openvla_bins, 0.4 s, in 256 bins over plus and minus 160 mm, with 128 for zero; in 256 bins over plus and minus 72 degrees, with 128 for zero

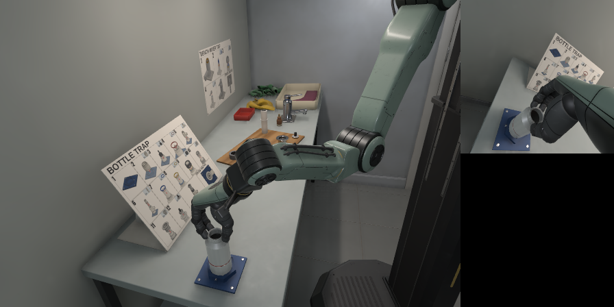R -37 195 672, 8 88 47, -77 -25 59, 30, tips 12 30 148, 33 77 150, 8 82 149, -13 52 67. Base. Camera 617, -10 -88 -47

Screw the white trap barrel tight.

127 127 127 128 128 128 37 115 105 136 131 140 132 128 140 132 128 128 128 128 128 128
